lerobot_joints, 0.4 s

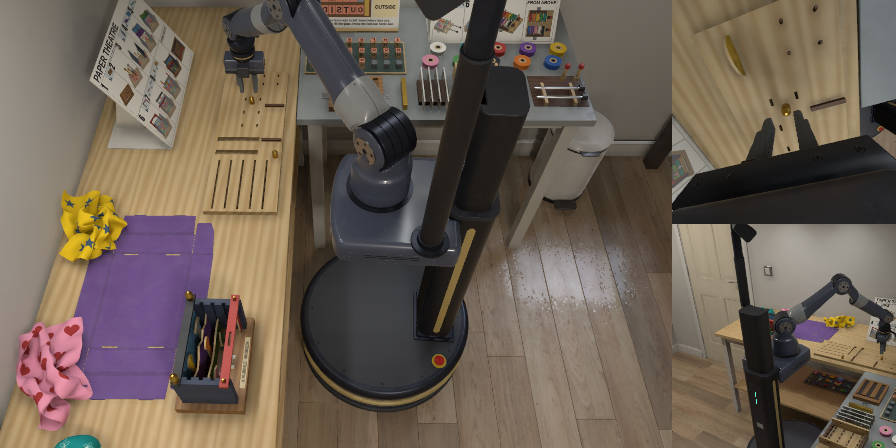R joints 46 65 61 0 55 -140, 461 -410 76, 0 1 -100, -100 -6 0, 30. Torso joints 579. Base. Camera 104 876 1293, 4 -56 -83, -100 -7 0
{"j1.pos": 45.8, "j2.pos": 64.5, "j3.pos": 60.6, "j4.pos": 0.5, "j5.pos": 55.1, "j6.pos": -139.7, "grip.pos": 27, "t1.pos": 579.5, "forward.pos": 0.0, "left.pos": 0.0, "turn_left.pos": 0.0}

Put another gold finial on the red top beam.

{"j1.pos": 45.9, "j2.pos": 65.9, "j3.pos": 59.9, "j4.pos": 0.3, "j5.pos": 54.1, "j6.pos": -139.7, "grip.pos": 27, "t1.pos": 579.5, "forward.pos": 0.1, "left.pos": -0.2, "turn_left.pos": 0.0}
